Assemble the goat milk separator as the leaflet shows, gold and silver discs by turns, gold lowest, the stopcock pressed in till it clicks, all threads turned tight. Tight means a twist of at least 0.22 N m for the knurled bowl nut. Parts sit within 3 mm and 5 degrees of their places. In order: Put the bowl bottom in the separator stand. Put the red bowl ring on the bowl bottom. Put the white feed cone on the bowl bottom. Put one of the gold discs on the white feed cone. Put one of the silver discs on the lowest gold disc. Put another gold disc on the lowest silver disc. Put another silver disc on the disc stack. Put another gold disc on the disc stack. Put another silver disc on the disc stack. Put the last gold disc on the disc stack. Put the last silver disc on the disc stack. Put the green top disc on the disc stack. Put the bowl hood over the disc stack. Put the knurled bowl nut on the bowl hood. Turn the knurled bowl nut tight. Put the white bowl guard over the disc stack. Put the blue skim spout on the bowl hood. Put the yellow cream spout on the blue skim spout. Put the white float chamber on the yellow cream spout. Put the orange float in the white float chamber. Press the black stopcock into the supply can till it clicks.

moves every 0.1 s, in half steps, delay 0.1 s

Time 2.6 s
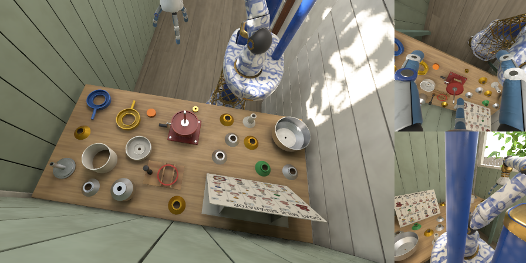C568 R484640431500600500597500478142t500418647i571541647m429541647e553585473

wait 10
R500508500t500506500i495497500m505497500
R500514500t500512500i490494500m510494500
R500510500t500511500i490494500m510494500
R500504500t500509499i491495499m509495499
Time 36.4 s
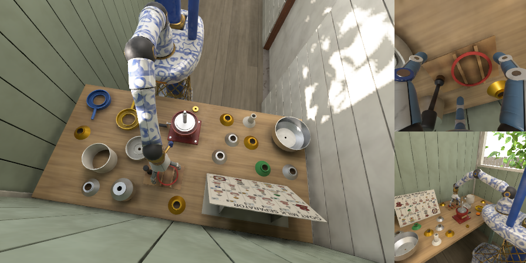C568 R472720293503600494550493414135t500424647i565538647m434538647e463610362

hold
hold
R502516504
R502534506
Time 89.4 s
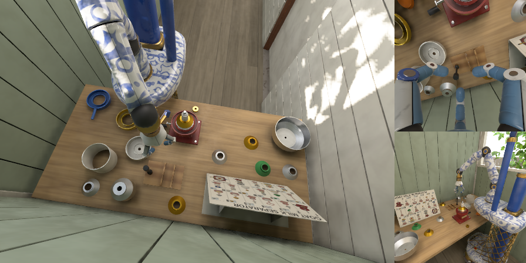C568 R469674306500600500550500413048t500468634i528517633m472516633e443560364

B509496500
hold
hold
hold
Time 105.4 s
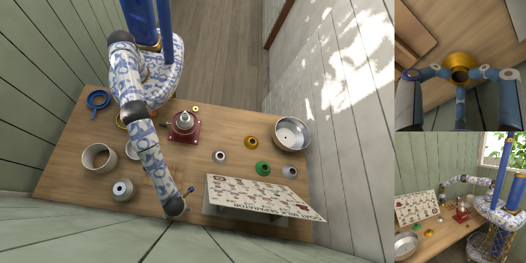C568 R489725251500600500523500403035t500474632i522513632m478513632e459624319

R507422560
R508432580t500505497i492496496m507495496
R508438590e488392541
R509440594t500506497i491495495m509494495
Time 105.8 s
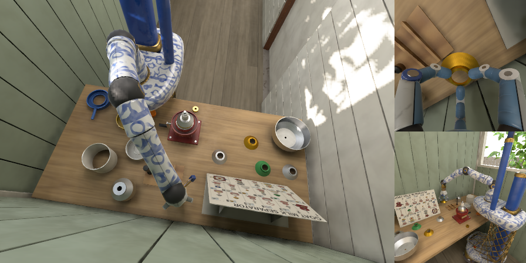C568 R491710265500600499523499403035t500474632i522513632m478513632e457600326

R507440594
R509442594t500508496i490495494m510494494
R509442592
R509440592
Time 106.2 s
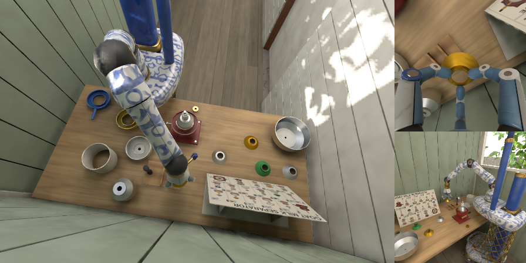C568 R492698284500600499523499403035t500474632i522512632m478513632e455581338

R509440592
R509442594
R509442592
R509442592
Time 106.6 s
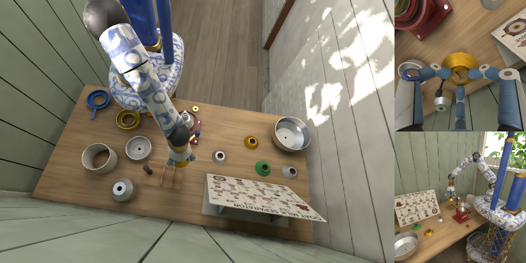C568 R494685303500600499523499403035t500474632i522512632m478513632e453568352

R509444594
R509448598
R509460602
R509474604
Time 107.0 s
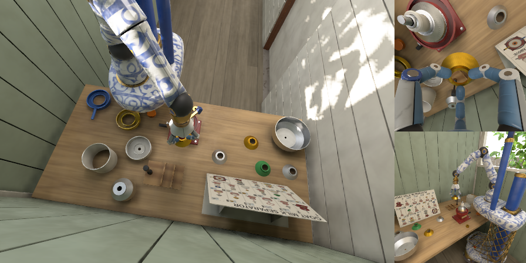C568 R496674323500600499523499403035t500474632i522512632m478513632e450558369

R511488604
R509496596
R508500576
R505502552t500507497i489495494
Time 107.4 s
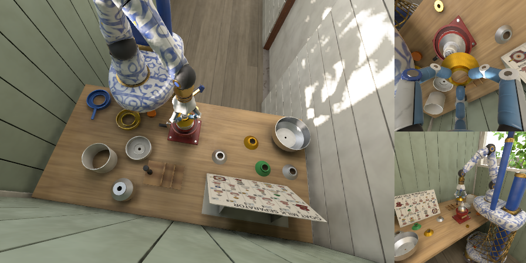C568 R498672343500600499523499403035t500474632i522512632m478513632e449555380

R503502526
hold
hold
R500498500
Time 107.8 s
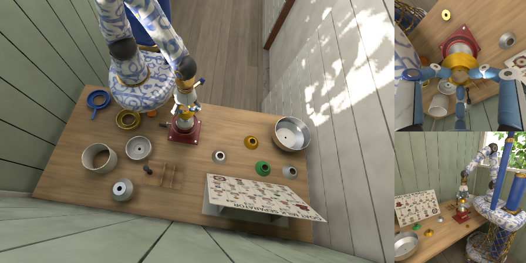C568 R498672348500600500523500403035t500474633i522512632m478513632e448554382

hold
hold
hold
R500518502
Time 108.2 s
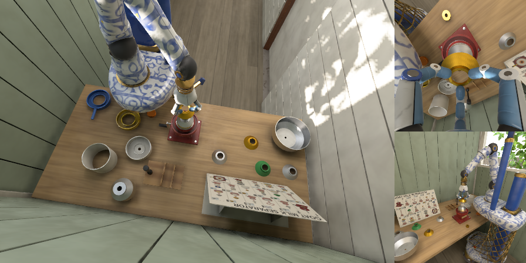C568 R498672348500600500523500403035t500474633i522512632m478513632e448554382

R498536502
R500550500
R500556500
R500560502
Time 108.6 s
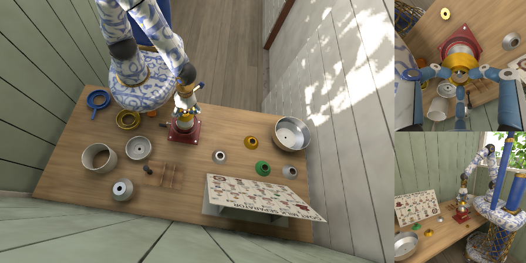C568 R498682349500600500523500403035t500474633i522512632m478513632e453557375

R500560500
R500550500
R498538500
R498520502
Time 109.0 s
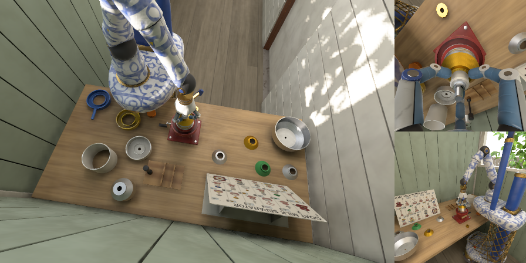C568 R498693349500600500523500403035t500474633i522513632m478513632e459561368

hold
R500502500
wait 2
Rt500503499i494498497m505496497
Rt500500501i499500500m501500500
Rt500499500i501500500m499500500
Rt500498500i502501500m498501500
Rt500497500i503501500m497501500
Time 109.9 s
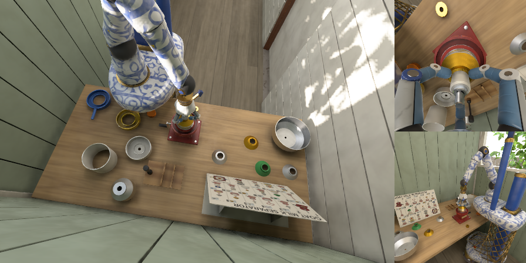C568 R498693349500600500523500403037t500473632i522513632m477513632e460561368

Rt500496500i503502500m497502500
Rt500495501i505503501m496502501
Rt500497501
hold
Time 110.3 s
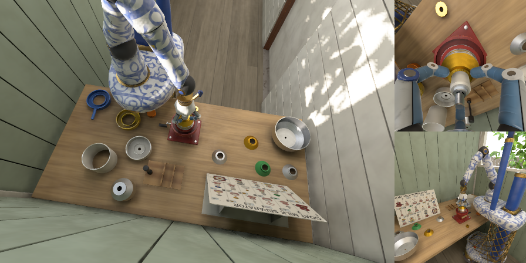C568 R498693349500600500523500403046t500468633i527516633m474515632e460561368

hold
R500488500
R500470500
R500448500
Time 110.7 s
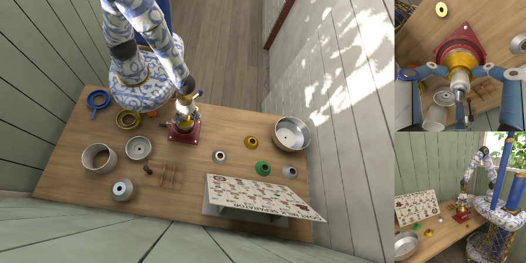C568 R498690349500600500523500403048t500468634i528516633m473516633e458560369

R500432500
R500430500
R500438502
R500458500
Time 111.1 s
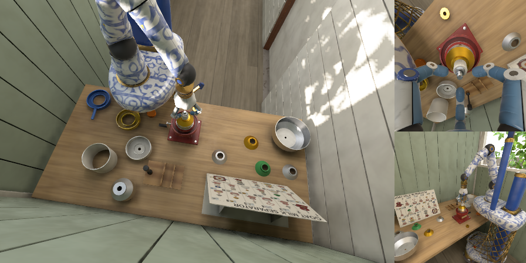C568 R498677349501600499523499403048t500468634i528516633m473516633e450555379

R500480500
hold
hold
hold
hold
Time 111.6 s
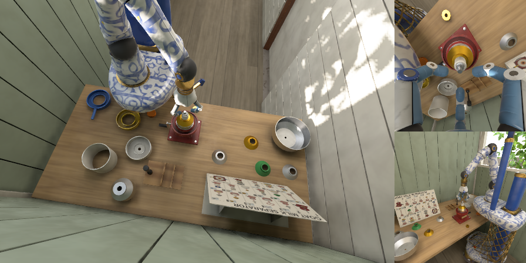C568 R498674349500600500523500403048t500468634i528516633m473516633e449555380

hold
B499502500
B497505500
B494509500
B492513500
R500500500 B490517500
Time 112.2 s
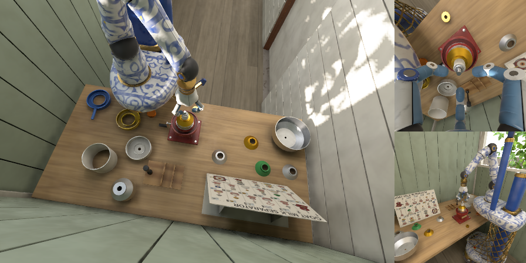C568 R501674350500600500523500403048t500468634i528516633m473516633e453555382

B487520500
B485523500
B483526500
B482529501
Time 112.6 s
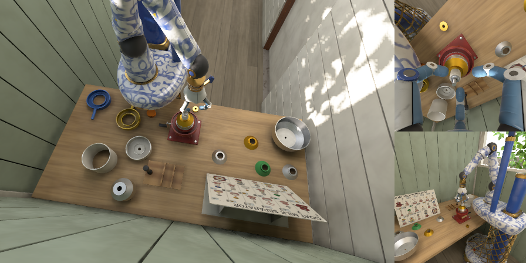C568 R511674354500600500523500403048t500468634i528516633m473516633e463555386

B480531501
B479533500
B478535500
B478536500
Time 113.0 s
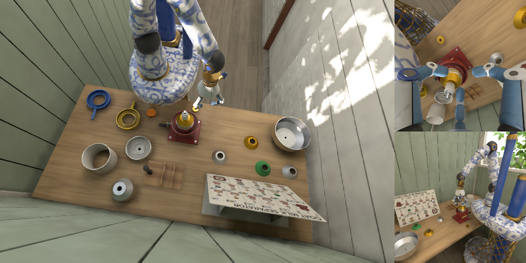C568 R525674360500600500523500403048t500468634i528516633m473516633e478555392

B477536500
B477537500
B477537501
B477536501
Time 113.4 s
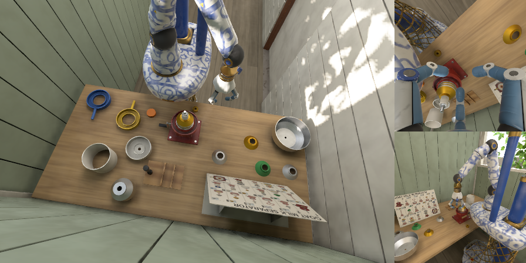C568 R542674367500600500523500403048t500468634i528516633m473516633e495555399

B477535500
B479533500
B480532500
B481530500
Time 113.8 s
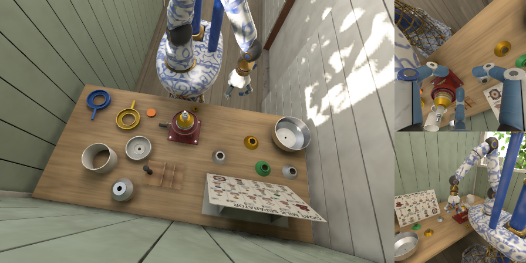C568 R558674374500600500523500403048t500468634i528516633m473516633e511555406

B483527500
B485524501
B487521501
B489517500
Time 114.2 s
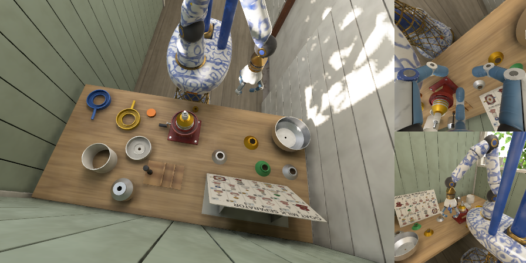C568 R570674379500600500523500403048t500468634i528516633m473516633e522555410

B491514500
B494510500
B496506500
B499503500
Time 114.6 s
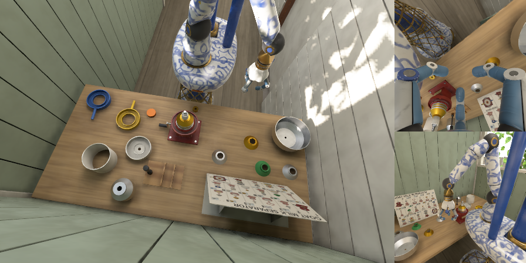C568 R576674381500600500523500403048t500468634i528516633m473516633e527555412

B502507500
B505517500
B508529500
B511538500
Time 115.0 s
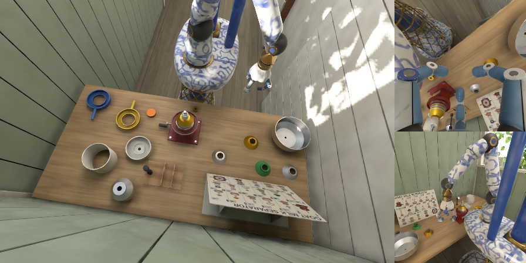C568 R581674379500600500523500403048t500468634i528516633m473516633e534555410

B513545500
B515549500
B515551500
B515550500
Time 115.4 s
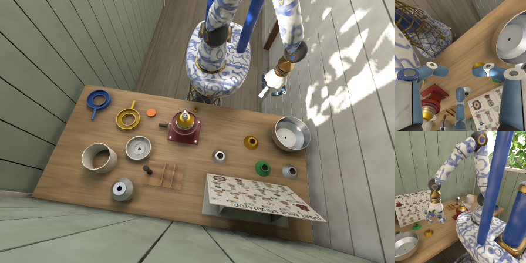C568 R599674370500600500523500403048t500468634i528516633m473516633e552555400

B513546500
B511538500
B509528500
B506517500
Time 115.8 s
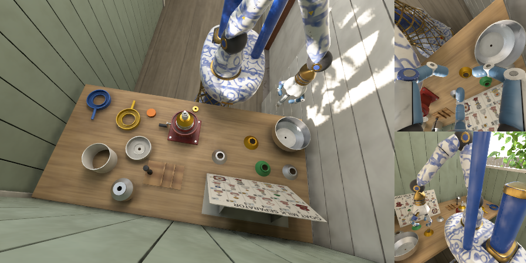C568 R616674362500600500523500403048t500468634i528516633m473516633e568555393

hold
hold
hold
hold
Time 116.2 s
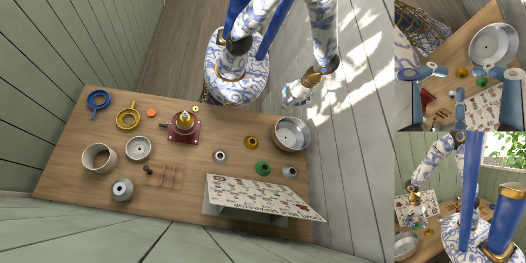C568 R618674361500600500523500403048t500468634i528516633m473516633e569555392

hold
hold
hold
hold
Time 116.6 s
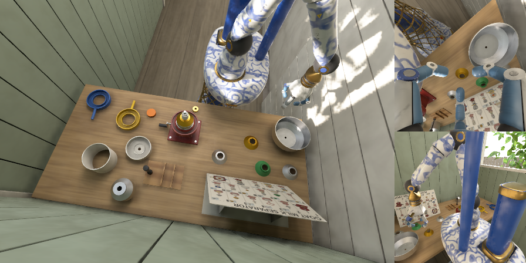C568 R618674361500600500523500403048t500468634i528516633m473516633e569555392

R507514478
R514528453
R521542429
R524550417
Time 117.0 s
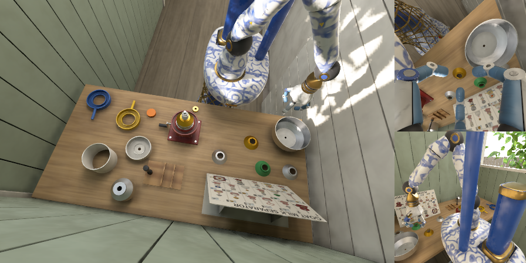C568 R621679352500600500523500403048t500468634i528516633m473516633e573558383

R526554409
R528554409
R528554409
R527556407
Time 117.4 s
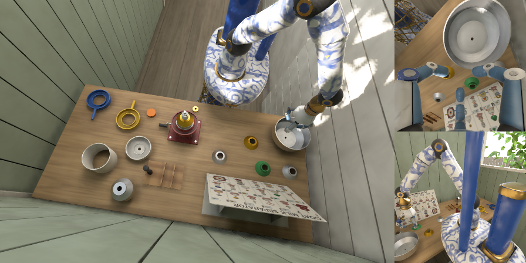C568 R626691333500600501523501403048t500468634i528516633m473516633e581569366

R527556407
R527556407
R528554409
R527554407
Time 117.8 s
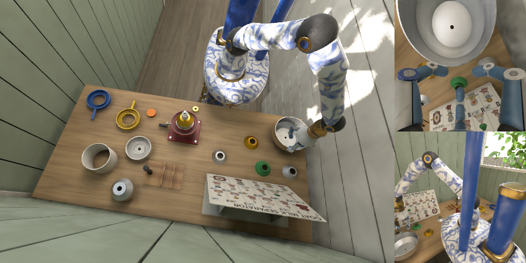C568 R632703313499600501523501403048t500468634i528516633m473516633e587585352

R525556407
R526560411
R524566421
R521570435
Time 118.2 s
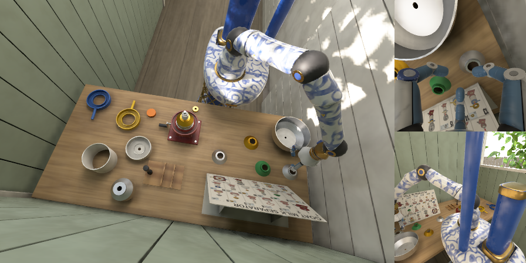C568 R637715295499600501523501403048t500468634i528516633m473516633e592604341

R512562459
R507548482
R504526496
hold
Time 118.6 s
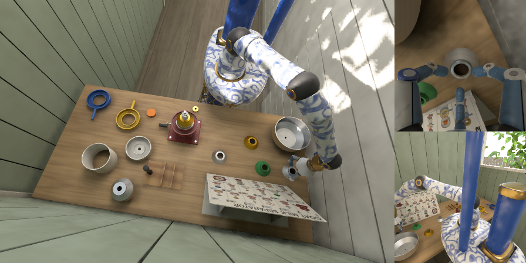C568 R639726289500600500524500403048t500468634i528516633m473516633e594616338

hold
hold
hold
R504508500
R506516502
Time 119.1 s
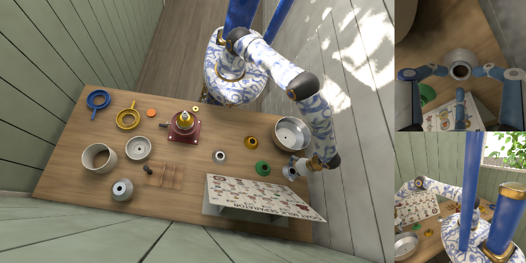C568 R639726289500600500524500403048t500468634i528516633m473516633e595616338

R506518504
R502516502
hold
hold
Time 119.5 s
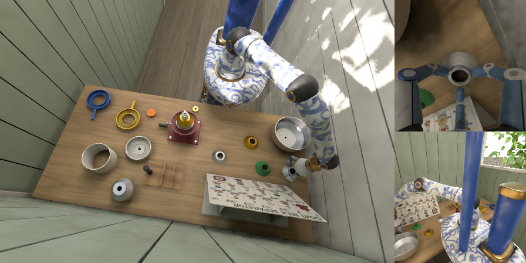C568 R640729290500600500524500403048t500468634i528516633m473516633e595619338

R500500500
hold
Rt500503499i498498500m503498500
Rt500508499i493496500m505497500
Rt500510499i491495500
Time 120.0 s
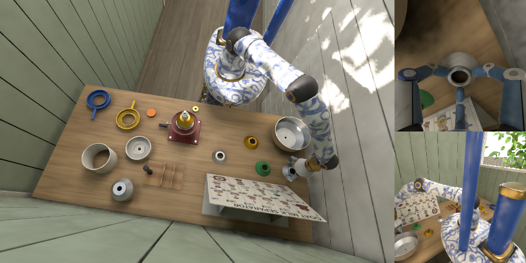C568 R640730290500600500524500403043t500471633i526515633m475514633e595619338

Rt500497500i495497500m505497500
Rt500502499i498498498m503499498
Rt500503498i497498497m505497497
hold
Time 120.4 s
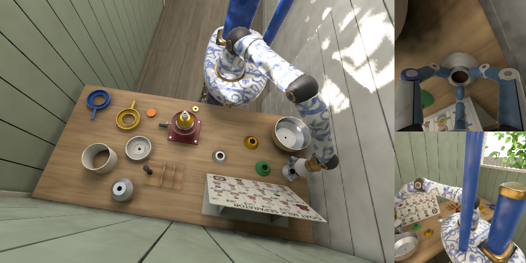C568 R640729290500600500524500403036t500473632i523512632m478513632e595619338

Rt500505498i496499498
hold
hold
R500482500t500504499
R496462502i497498498
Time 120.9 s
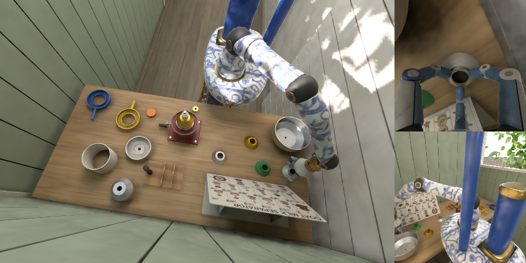C568 R640729290500600500524500403036t500474632i522513632m477513632e595618338

R478438509i496497498m505497498
R457430518t500504498i496496497m506497497
R431436525i495496497m507497497
R414450534t500505497i494495497m508497496
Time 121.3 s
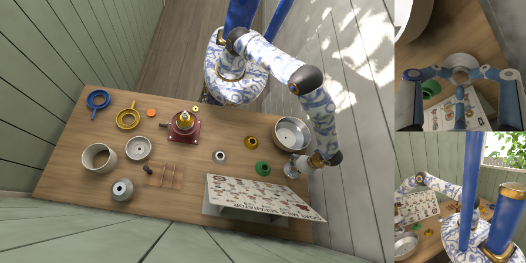C568 R634717292500600499524499403035t500475633i522513632m477513632e589602341

R404460539t500506497m508496496
R402462541i493494496m509496496e435428519
R400462539t500507496i492494495m510496495
R402462539i491493495
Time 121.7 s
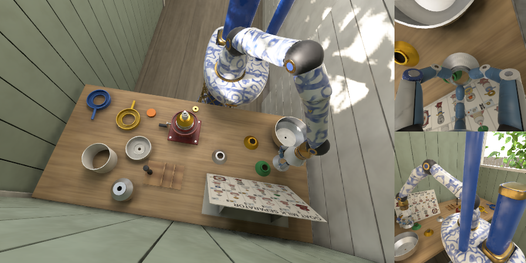C568 R614708301501600499524499403035t500475633i522513632m478513632e576586346

R402462539
R402462539
R400462539
R402462541
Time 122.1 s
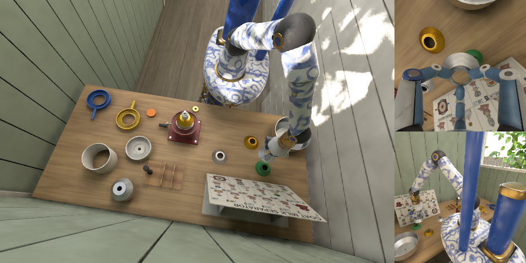C568 R593700309501600499524499403035t500475632i522513632m478513632e563574354

R402460541
R402460539
R402462539
R402464539
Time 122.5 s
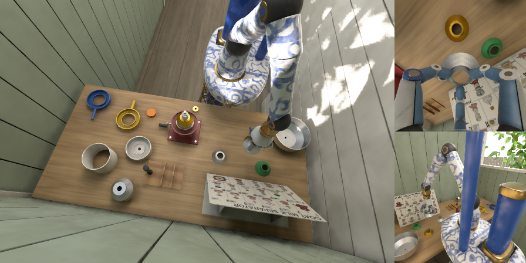C568 R573692317500600499524499403035t500475632i522513632m478513632e552564365

R402462539
R402462539
R404462539
R404462539m511497495
